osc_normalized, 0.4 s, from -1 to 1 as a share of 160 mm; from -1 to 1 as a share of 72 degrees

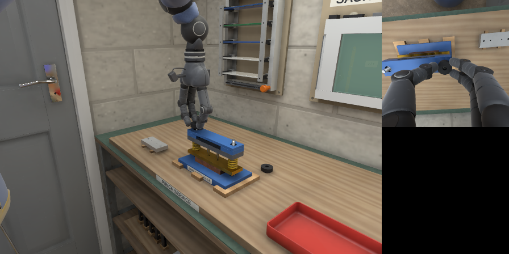R 693 147 926, -1 -1 -100, -20 98 0, 25, tips 0 -28 176, 15 18 177, -15 21 178. Camera 450 -556 1170, 29 90 -34, 95 -32 -2

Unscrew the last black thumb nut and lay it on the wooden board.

[0.005, -0.009, 0.003, 0.003, 0.002, 0.592, 0.87, 0.000, 0.000, 0.000, 0.000, 0.000, 0.000, 0.000, -0.006, -0.002]
